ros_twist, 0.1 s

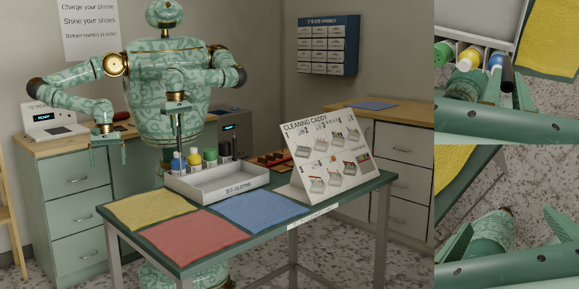R 273 -333 114, 16 -4 -99, -29 -96 0, 110. L 421 -80 238, 1 0 -100, 26 -97 0, 17. Base. Camera 1879 -486 610, -90 35 -27, 37 93 -5

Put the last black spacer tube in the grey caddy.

right_twist: {linear: {x: 0.000, y: 0.000, z: 0.000}, angular: {x: 0.00, y: 0.00, z: 0.00}}
right_gripper: {position: 0.110}
left_twist: {linear: {x: 0.000, y: 0.001, z: -0.012}, angular: {x: 0.00, y: 0.00, z: 0.00}}
left_gripper: {position: 0.000}
cmd_vel: {linear: {x: 0.000, y: 0.000}, angular: {z: 0.00}}
